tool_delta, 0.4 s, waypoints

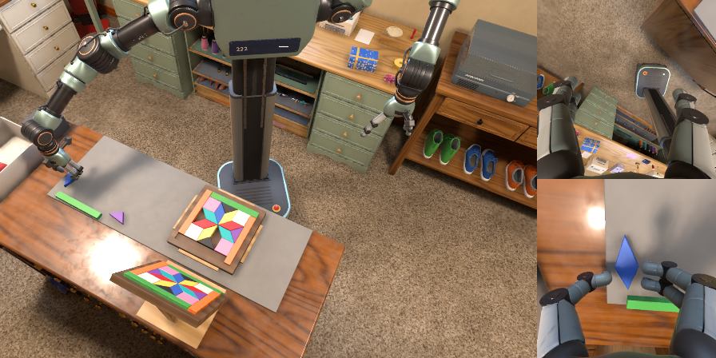R -684 1142 726, 0 100 0, 95 0 -31, 36, tips 0 -27 130, 12 26 131, -12 26 131. L 432 857 745, 0 100 0, -99 0 -16, 126, tips 0 75 145, 12 -74 147, -12 -74 147. Base. Camera 2084, 5 84 54, 100 -6 0

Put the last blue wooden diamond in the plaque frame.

R501500521500500500501t500500500i500500500m500499500 L500500500 B500500500
